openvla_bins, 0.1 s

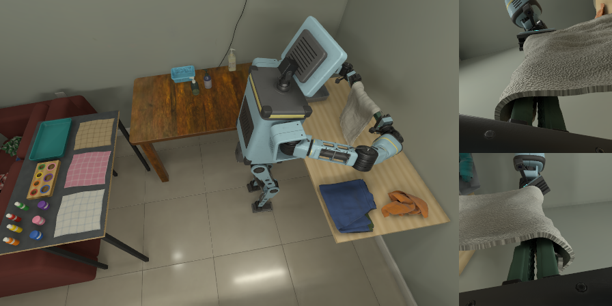R 832 -241 1381, -15 -84 52, -15 -50 -85, 5. L 804 -387 1484, 15 81 -57, 50 44 75, 7. Base. Camera 2207, -4 -55 -83

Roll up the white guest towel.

126 131 131 128 125 130 10 126 131 131 127 125 130 13 128 128 128
